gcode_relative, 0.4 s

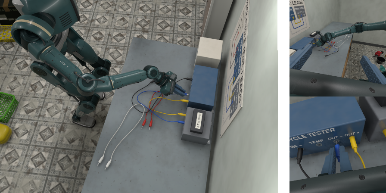R 732 -188 874, 79 -1 -61, -1 -100 1, 10. L 372 218 1183, 26 -94 -22, -96 -22 -20, 110. Base. Camera 711 -874 2043, -12 47 -88, 97 23 -1

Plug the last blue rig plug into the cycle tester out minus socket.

T1 G91 G1 X4.6 Y-0.4 Z-0.3 A0.0 B0.0 C0.0 S0.0
